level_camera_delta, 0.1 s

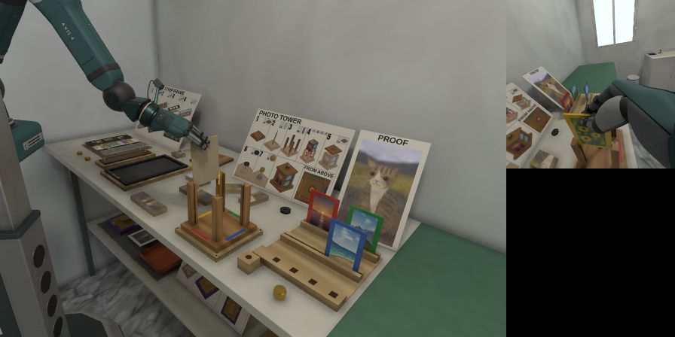R -121 270 808, 63 63 46, 62 -4 -79, 0, tips 15 38 124, 21 50 126, 4 53 125. Base. Camera 535, 2 39 92, 100 -5 0

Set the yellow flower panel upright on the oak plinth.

R504521496504503504501t503515495i498488495m501497499 B500500500
